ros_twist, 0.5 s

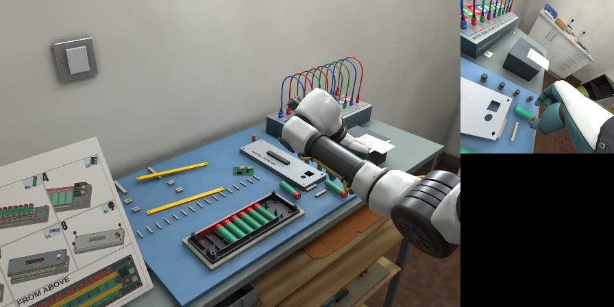R 445 -588 70, 0 0 -100, -34 -94 0, 15, tips 15 26 125, 15 68 125, 6 43 74, -10 40 66, -22 39 60. Base. Camera 124 170 595, 57 -64 -51, -75 -66 -1

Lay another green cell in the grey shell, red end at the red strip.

twist: {linear: {x: 0.008, y: 0.001, z: -0.044}, angular: {x: 0.01, y: 0.02, z: 0.02}}
gripper: {position: 0.015}
thumb: {thumb_x: 0.000, thumb_y: 0.000, thumb_z: 0.000}
index: {index_x: 0.000, index_y: 0.000, index_z: 0.000}
middle: {middle_x: 0.000, middle_y: 0.000, middle_z: 0.000}
ring: {ring_x: 0.000, ring_y: 0.000, ring_z: 0.000}
little: {little_x: 0.000, little_y: 0.000, little_z: 0.000}
cmd_vel: {linear: {x: 0.000, y: 0.000}, angular: {z: 0.000}}
